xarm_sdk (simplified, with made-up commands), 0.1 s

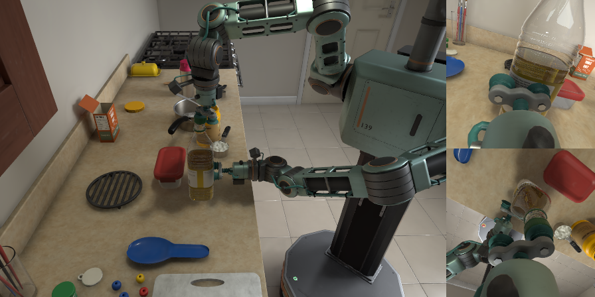R 530 -358 287, 0 -3 -100, 0 -100 3, 0. L 521 -343 114, 72 -70 0, -70 -72 2, 0. Camera 1030 187 719, -59 -56 -58, -69 72 0
right.set_servo_cartesian([529.7, -357.6, 287.2, 178.4, -0.1, 0.2])
right.set_gripper_position(0)
left.set_servo_cartesian([521.5, -343.0, 114.2, 86.8, -89.0, 49.1])
left.set_gripper_position(0)

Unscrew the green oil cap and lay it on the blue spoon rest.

right.set_servo_cartesian([529.9, -357.0, 286.7, 180.2, 0.0, 0.1])
left.set_servo_cartesian([521.3, -342.6, 113.6, 88.1, -89.0, 49.2])
